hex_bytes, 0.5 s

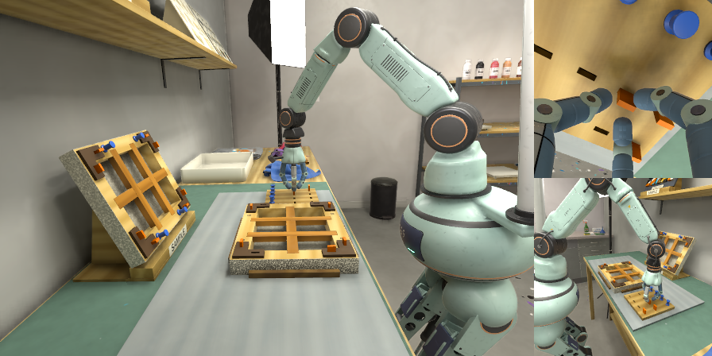R 87 337 1137, 1 100 -1, 5 1 100, 22, tips 0 -19 147, 17 10 146, -17 9 146. Base. Camera 398, -1 26 97, 100 4 0

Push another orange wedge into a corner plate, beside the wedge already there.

80780087C800800800EDE8008688007997BF8018667CF7FF800800800
